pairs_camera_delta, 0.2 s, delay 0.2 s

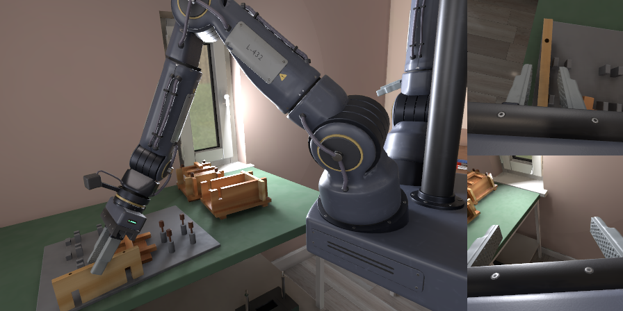R 546 -238 926, -72 27 64, 56 -31 76, 110. L -269 211 499, -43 89 -18, -60 -13 79, 31. Base. Camera 376, -8 -97 -24

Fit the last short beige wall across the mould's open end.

R: position x=+0 y=+0 z=+0 rotation rx=+0.0 ry=+0.0 rz=+0.1 | L: position x=+2 y=+13 z=+3 grip=-31 | base forward=+0 left=+0 turn_left=+0.0
